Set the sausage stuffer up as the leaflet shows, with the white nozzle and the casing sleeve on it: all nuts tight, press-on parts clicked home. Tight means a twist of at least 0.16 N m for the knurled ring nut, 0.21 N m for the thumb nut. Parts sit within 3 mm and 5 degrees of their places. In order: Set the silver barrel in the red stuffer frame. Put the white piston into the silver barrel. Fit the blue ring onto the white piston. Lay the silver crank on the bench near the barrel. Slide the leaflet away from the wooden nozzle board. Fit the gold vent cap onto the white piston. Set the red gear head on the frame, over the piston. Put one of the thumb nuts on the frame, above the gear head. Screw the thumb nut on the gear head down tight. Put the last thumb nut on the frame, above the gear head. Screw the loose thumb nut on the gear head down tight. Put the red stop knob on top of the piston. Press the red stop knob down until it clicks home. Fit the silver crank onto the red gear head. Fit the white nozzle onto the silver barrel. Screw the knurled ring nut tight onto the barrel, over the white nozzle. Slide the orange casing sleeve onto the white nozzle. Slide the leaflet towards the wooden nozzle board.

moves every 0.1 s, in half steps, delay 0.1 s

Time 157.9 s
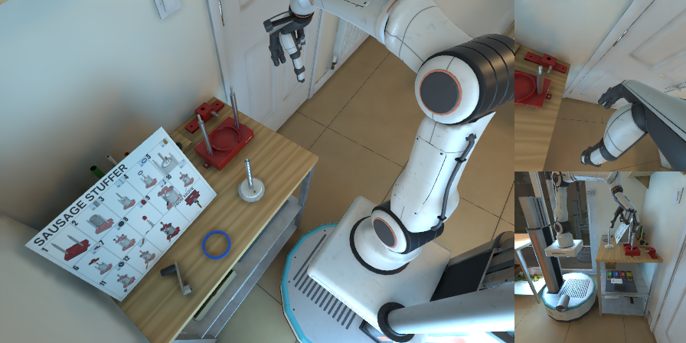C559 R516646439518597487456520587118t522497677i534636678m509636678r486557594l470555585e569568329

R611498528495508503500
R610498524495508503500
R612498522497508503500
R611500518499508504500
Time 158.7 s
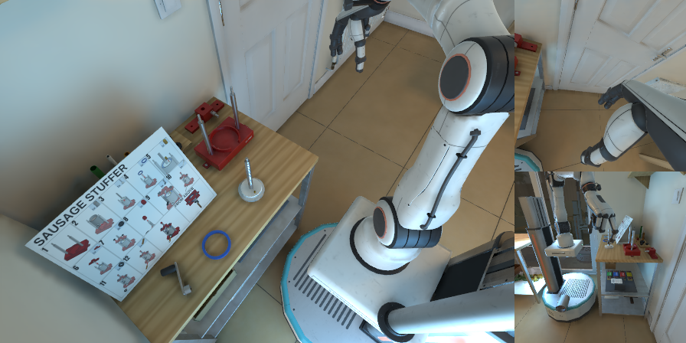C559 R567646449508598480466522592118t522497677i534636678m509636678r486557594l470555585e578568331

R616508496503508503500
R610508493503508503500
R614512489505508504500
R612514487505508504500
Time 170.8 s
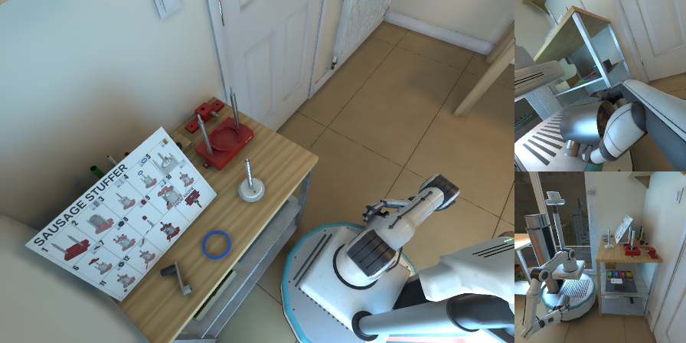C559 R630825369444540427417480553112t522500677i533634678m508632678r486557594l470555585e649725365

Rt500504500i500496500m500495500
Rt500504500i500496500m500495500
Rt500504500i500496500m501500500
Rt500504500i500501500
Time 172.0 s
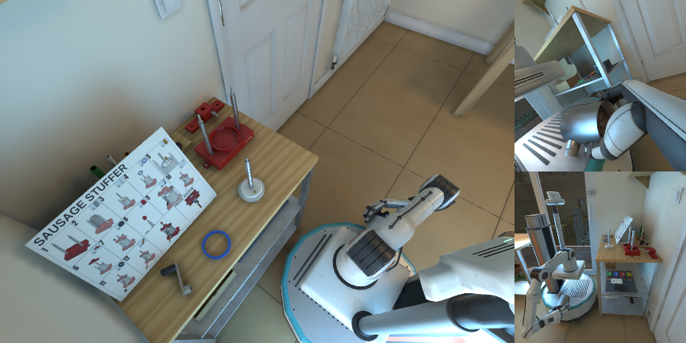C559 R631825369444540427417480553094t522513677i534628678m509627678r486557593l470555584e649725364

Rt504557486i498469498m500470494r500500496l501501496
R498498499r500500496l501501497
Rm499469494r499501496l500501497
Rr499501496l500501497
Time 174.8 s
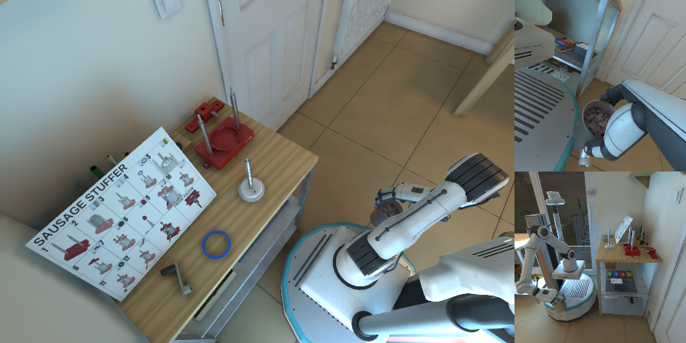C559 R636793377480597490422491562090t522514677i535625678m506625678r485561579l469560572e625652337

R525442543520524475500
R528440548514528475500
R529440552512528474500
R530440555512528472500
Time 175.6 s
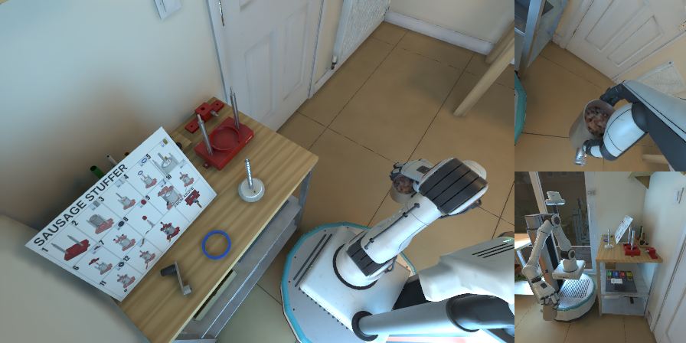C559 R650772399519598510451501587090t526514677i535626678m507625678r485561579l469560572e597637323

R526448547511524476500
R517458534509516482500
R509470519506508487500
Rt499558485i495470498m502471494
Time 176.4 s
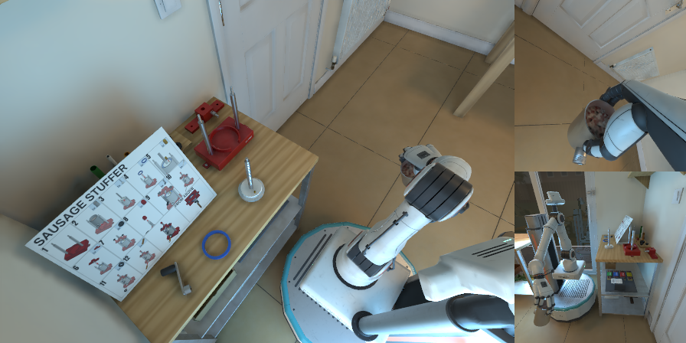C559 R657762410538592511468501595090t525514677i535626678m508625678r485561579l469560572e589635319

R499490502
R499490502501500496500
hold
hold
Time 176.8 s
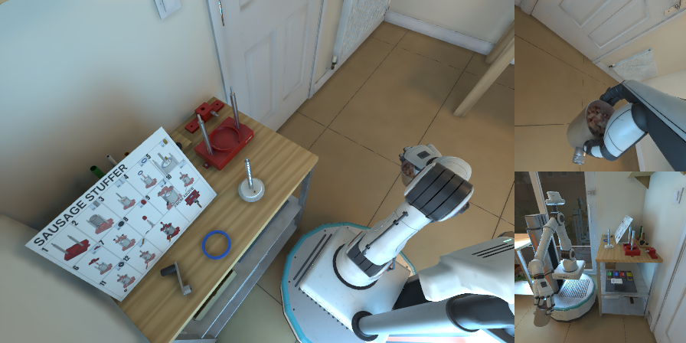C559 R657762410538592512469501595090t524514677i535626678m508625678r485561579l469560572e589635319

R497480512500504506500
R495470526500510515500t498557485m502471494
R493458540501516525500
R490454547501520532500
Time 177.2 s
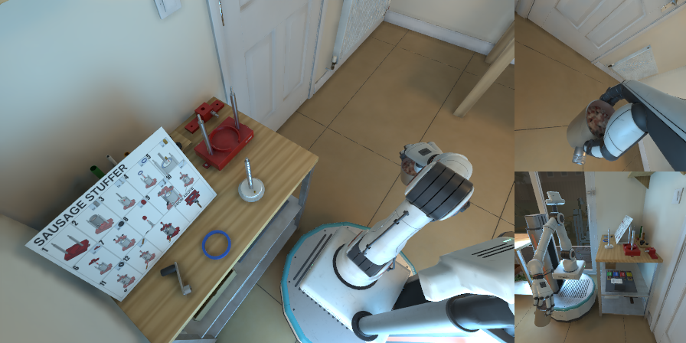C559 R656760413533594510472500596090t523514677i535626678m508625678r485561579l469560572e590635320

R491452552500522535500
R492454550500522535500
R493458540500518527500
R493464529501514519500
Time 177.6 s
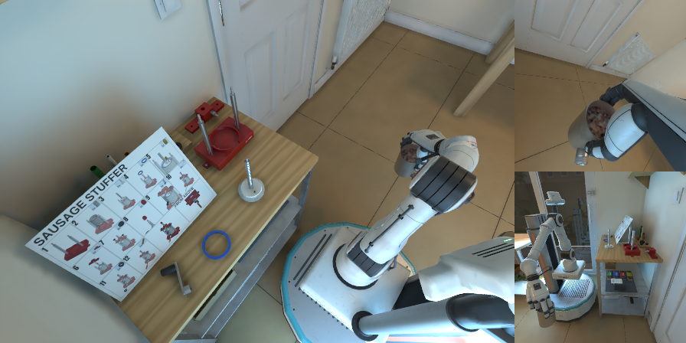C559 R653753423508600506488495599091t520514677i535625678m508626678r485561579l469560572e594637326

R496476515501508511500
R498486506t504558486
hold
R501490498502500499500
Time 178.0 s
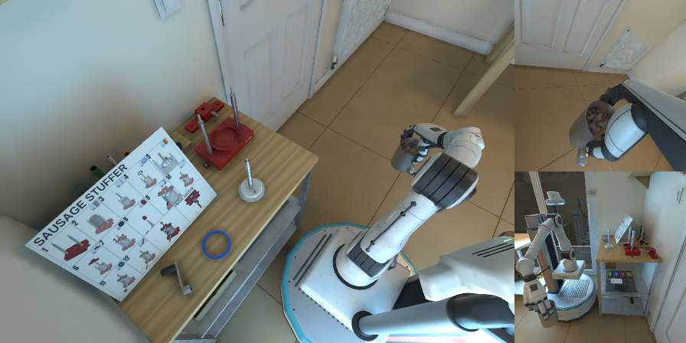C559 R652749428498600505495495600091t519514677i535625678m508626678r485561579l469560572e596637328

Rt506558486i494470498
hold
R498490499500500500500
hold
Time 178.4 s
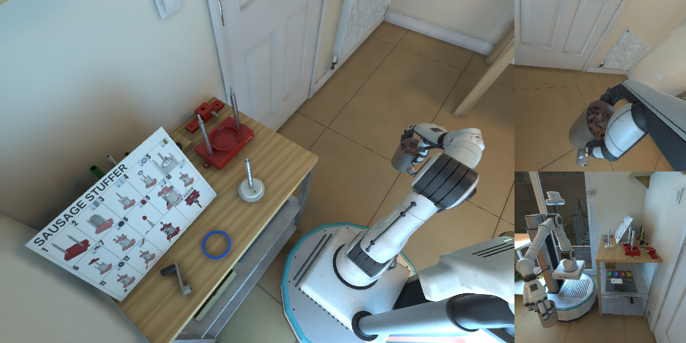C559 R652749427499600506495494600091t520514677i535625678m508625678r485561579l469560572e596637327

R498488499e502494501
R498484499e503490503
R500478500e500484500
R498472499e499480498
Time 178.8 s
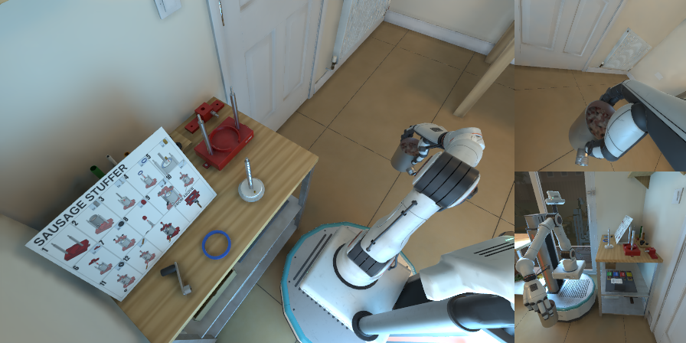C559 R652749427498600505495494600091t520514677i535625678m508625678r485561579l469560572e596636328

R498464499e497474497
R498456499e499468498
R501452498e499462498
R501446498t506558485e499458498
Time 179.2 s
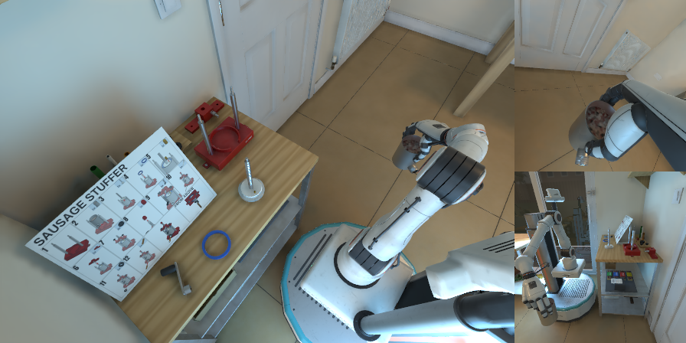C559 R652743428498600506495494600091t520514677i535625678m508625678r485561579l469560572e596631328

R498440499e497456497
R498438499e495456494
R498442499500500500500e497456497
R501444498e499456498
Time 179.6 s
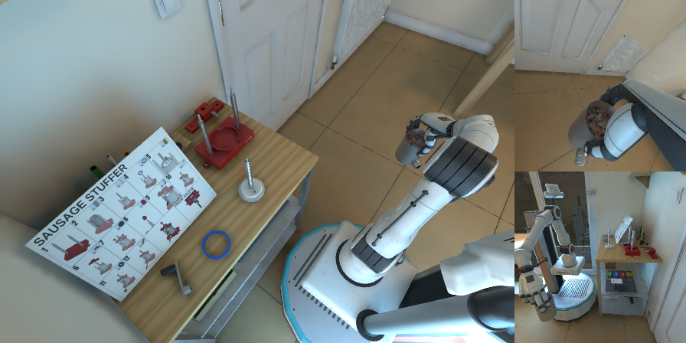C559 R652733428498600506495494600091t522514677i535625678m508625678r485561579l469560572e596622327

R501448498e499458498
R498450499e499460498
R498448499e499458498
R498450499e498458499
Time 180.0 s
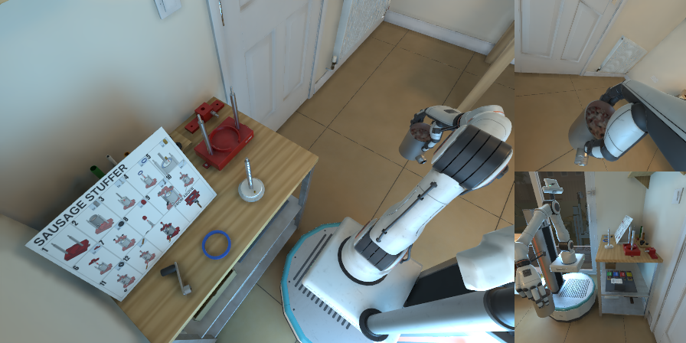C559 R652723427498600505495495600091t522514677i535625678m508625678r485561579l469560572e596612327

R501450498e499458498
R498452499e499458498
R498448499e499458498
R498448499e499456498
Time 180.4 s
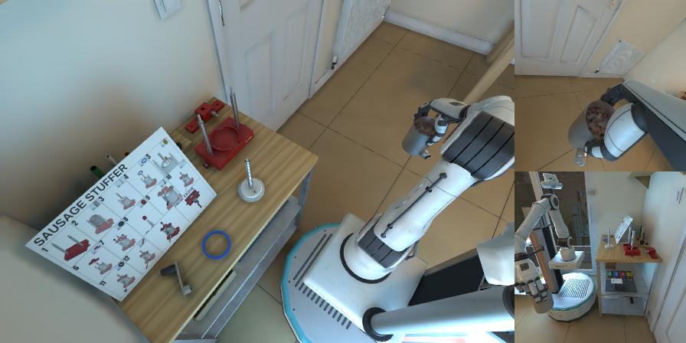C559 R652716428498600505495494600091t522514677i535626678m508625678r485561579l469560572e596604327

R501446498e499456498
R501448498e499458498
R498450499e499458498
R498448499e497458497
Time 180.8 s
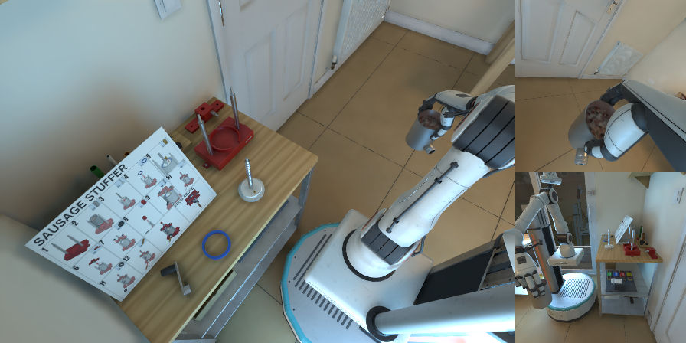C559 R652705427498600505495495600091t522514677i535626678m508625678r485561579l469560572e596594327

R498448499e497458497
R498448499i494469497m503471493e499458498
R498450499e499456498
R499448498e499456498
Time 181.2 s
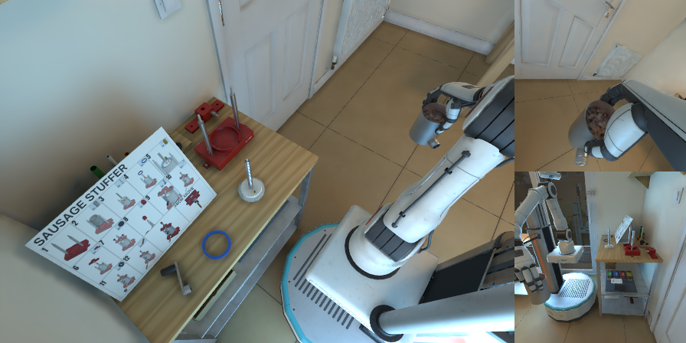C559 R652696428498600505495495600091t522514677i535625678m508625678r485561579l469560572e596585327

R499448498e499456498
R498444499e497456497
R498448499e499458498
R498448499e499458498
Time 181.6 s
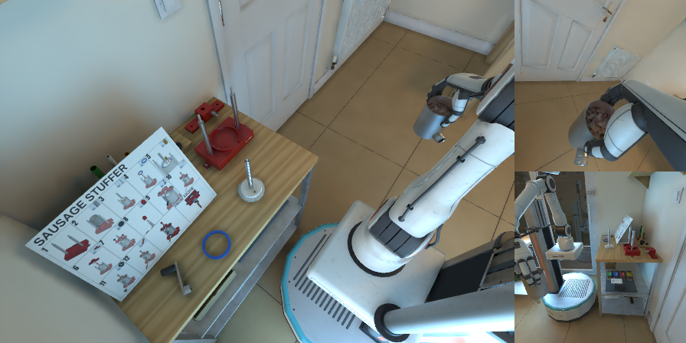C559 R652687428498600505495495600091t522513677i534625678m509625678r485561579l469560572e596576327

R499450498e499458498
R499448498e499458498
R499448498e499458498
R500448500e499458498
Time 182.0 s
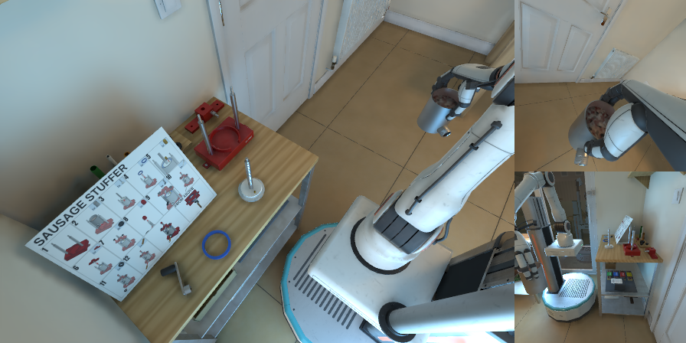C559 R652679428498600505495495600091t522513677i534625678m509625678r485561579l469560572e596567327

R498450499e499458498
R498448499e499458498
R498448499e499458498
R498450499e499458498
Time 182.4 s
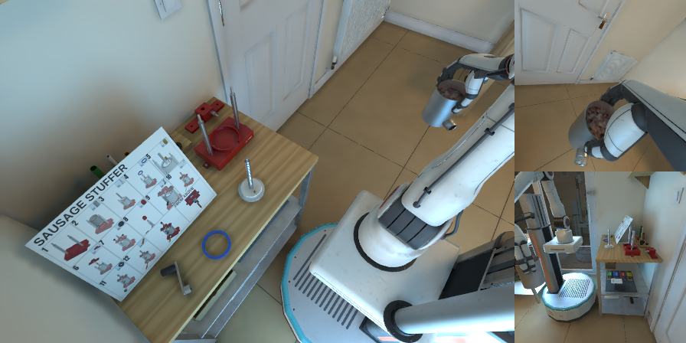C559 R652669428498600505495495600091t522513677i534625678m509625678r485561579l469560572e596558327

R499450498e499458498
R499448498e499458498
R499448498e499458498
R498448499e499456498
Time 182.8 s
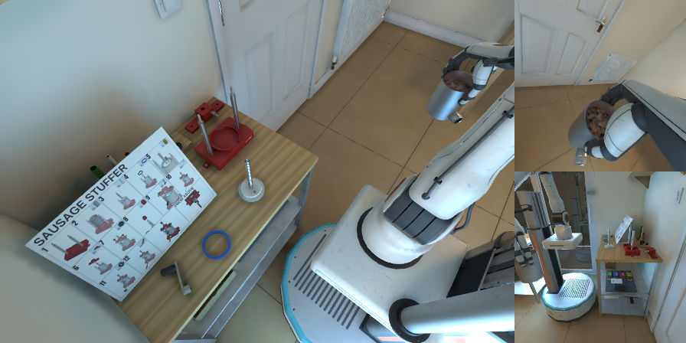C559 R652661428498600505495494600091t522513677i534625678m509625678r485561579l469560572e596549327

R498454499e500458500
R498460499e501460502
R499464498e500466500
R499472498e502480501
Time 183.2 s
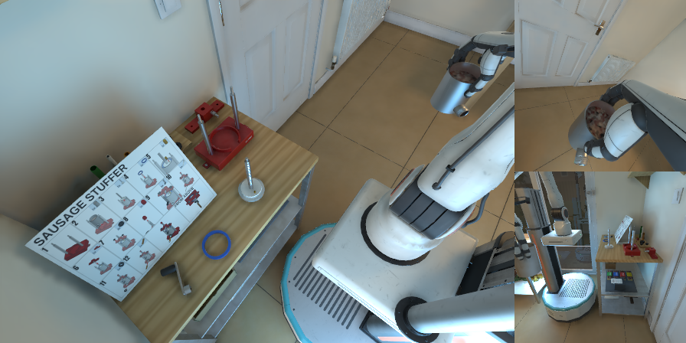C559 R652653428498600505495495600091t522513677i534625678m509625678r485561579l469560572e596540328

R496478499e500490500
hold
R498486499
hold
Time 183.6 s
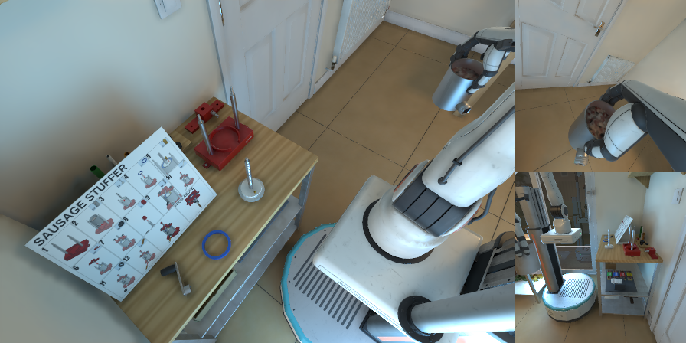C559 R652650428498600505495495600091t522513677i534625678m509625678r485561579l469560572e596537328

hold
hold
E507498
E530492
E562484
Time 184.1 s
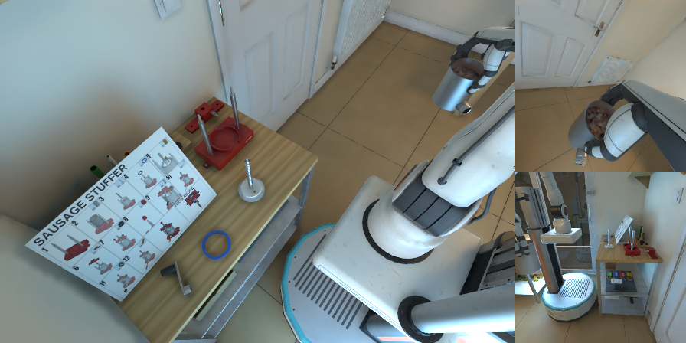C559 R652649428498600505495495600091t522513677i534625678m509625678r485561579l469560572e596537328

E594476
E613471
E614471
E595475
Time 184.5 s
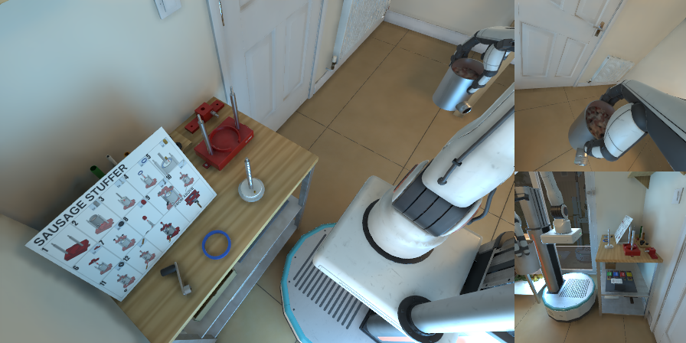C559 R652649428498600505495495600091t522513677i534625678m509625678r485561579l469560572e596537328

E562484
Rt503558485i493469497m503471494
hold
hold
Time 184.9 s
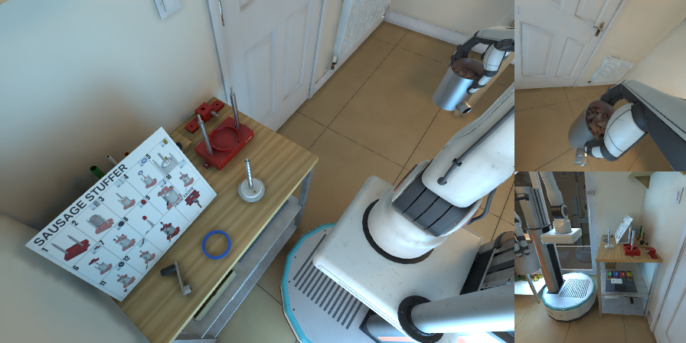C559 R652649428498600505495495600091t522513677i534625678m509625678r485561579l469560572e596537328

hold
hold
hold
R487476502498504497500r501500500
R471460508493508493500r502500500
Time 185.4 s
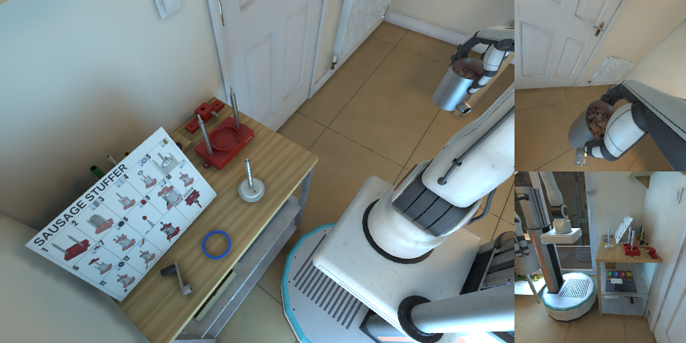C559 R652649428498600505495495600091t522513677i533625678m509625678r486561579l469560572e596537328

R449442521492512488500i499471498m499471494r500500499
R431436531493514486500
R421436537496512488500
R417444538500508493500
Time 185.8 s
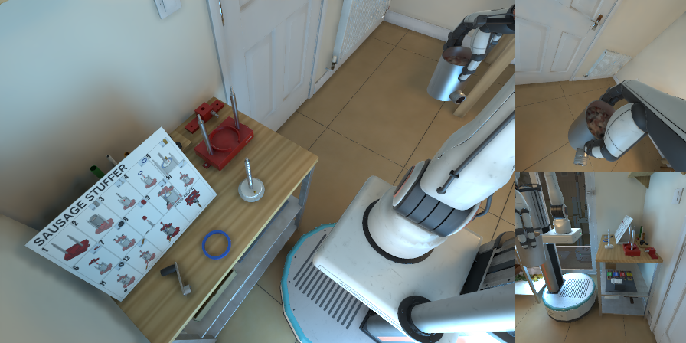C559 R641640432506600499504501600091t522513677i535625678m508625678r486561579l469560572e588535322

R414452537503506498500
R412458534504504499500
R410464531504502502500
R407468528503502505500
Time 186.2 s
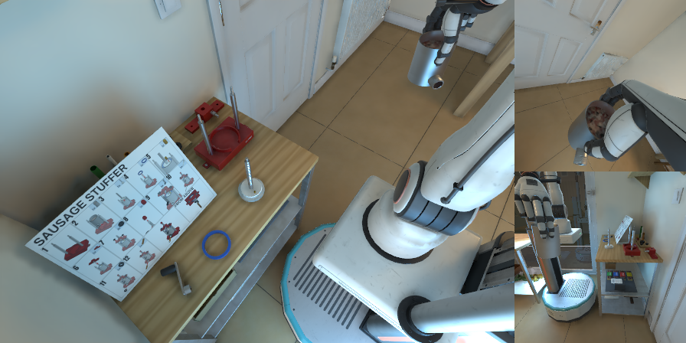C559 R622632440508600500509499600091t522513677i535625678m508625678r486561579l469560572e582534317

R405474524503502505500
R403474521503502505500
R403480514502500506500
R405484510500500507500
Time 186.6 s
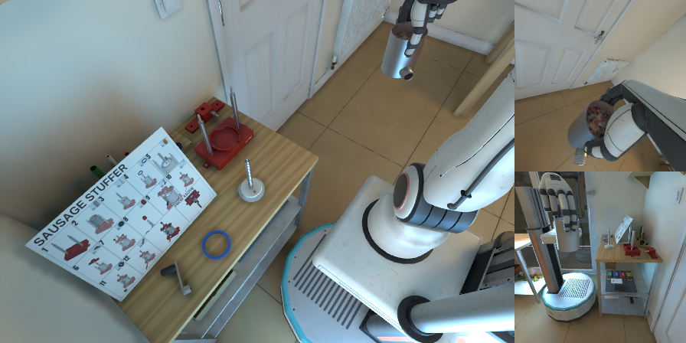C559 R601628446505600501510498599091t522513677i535625678m508625678r486561579l469560572e580533315

R401486508500500507500
R400488503498500508500t504558486i496471498r499500500
R401490498498500508500
R403494494497500507500
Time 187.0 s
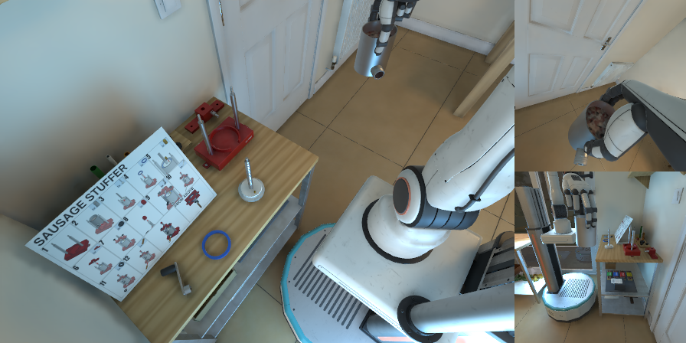C559 R582628447501600500510500599091t522513677i535625678m508625678r486561579l469560572e579533315

R404496491497500507500
R403498487496500508500
R403498482496500508500
R406500480495502506500
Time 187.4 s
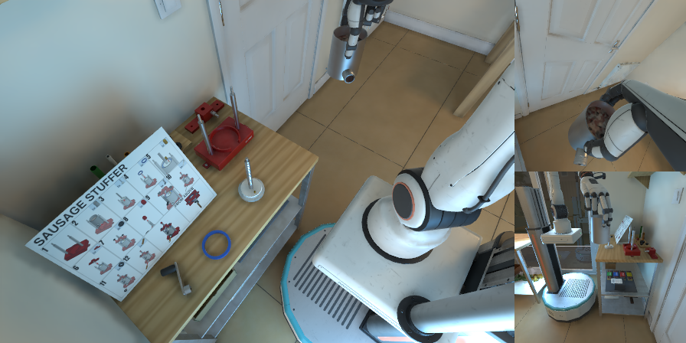C559 R558629445496600498511503599091t523513677i534625678m508625678r485561579l469560572e578533315

R407504474495502506500
R406508470495504506500
R410510465493504505500
R413514463495506503500
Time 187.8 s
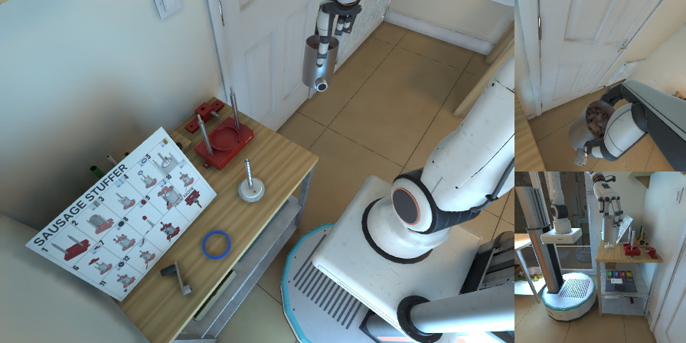C559 R537633439492600494513507599091t523513677i534625678m508625678r485561579l469560572e576534317

R418518459495508503500
R419522454495510503500
R423524449495510503500
R428530445496512501500
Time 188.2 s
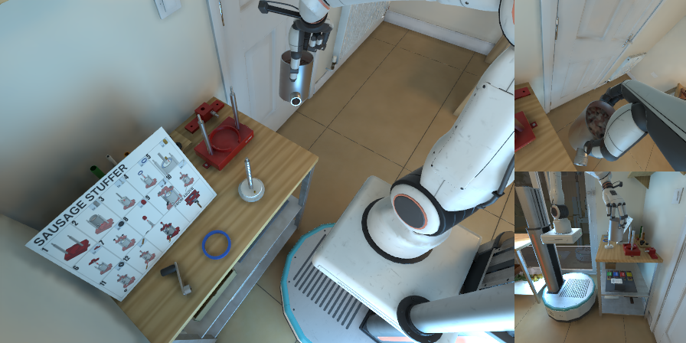C559 R521638431491599492519510598091t523513677i534625678m508625678r485561579l469560572e573534319

R436538442497516499500
R444542439499518498500
R454548437501520497500t503558485i496470497m502471494
R463554433502524496500
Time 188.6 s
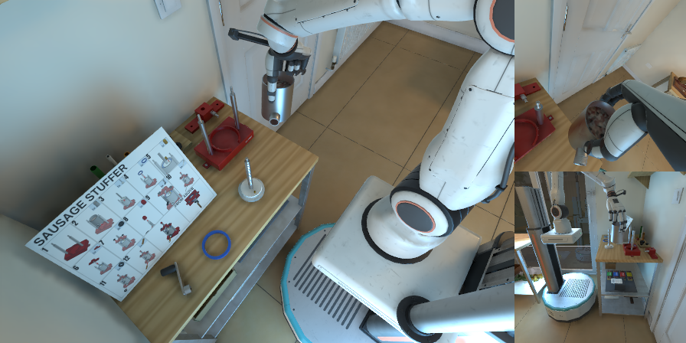C559 R505649418491599492532510594091t523513677i534625678m508625678r485561579l469560572e568535322

R479562434507528495500
R493566434511530495500
R513568438514530493500
R526568446518528490500
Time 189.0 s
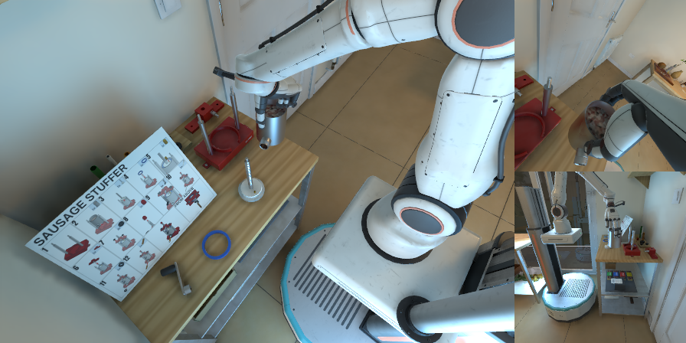C559 R501665404495600502552502585091t523513677i534625678m509625678r485561579l469560572e559537325

R522560468511518495500
R511548488
R504522499
hold
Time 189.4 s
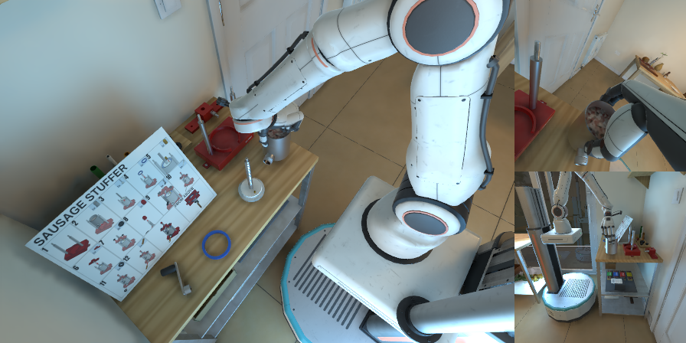C559 R504679398499600509561494579091t522513677i534625678m509625678r485561579l469560572e549540328

R503488501500500500500i498471498m499471494
R502488499
hold
R502494499
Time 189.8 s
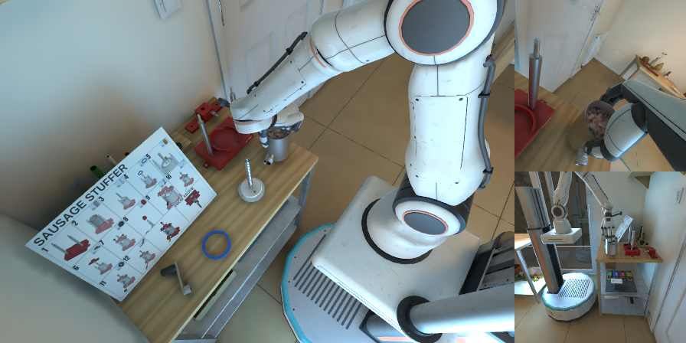C559 R504679398499600509561494579091t522513677i535625678m508625678r485561579l469560572e548541328

R502500499
R502502499
R502500499
R502500499
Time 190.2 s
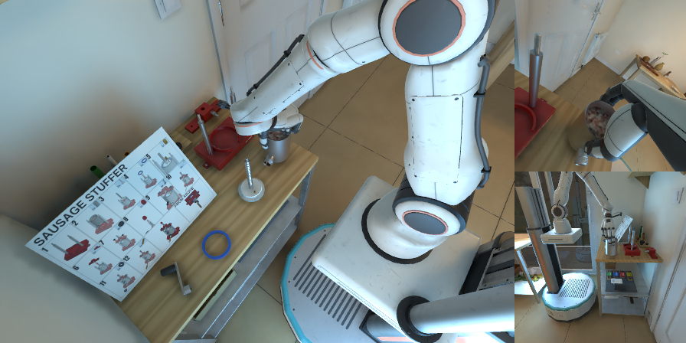C559 R504681398499600509561494579091t522513677i535625678m508625678r485561579l469560572e547541329

R502500499
R502500499
R502500499
R503500498
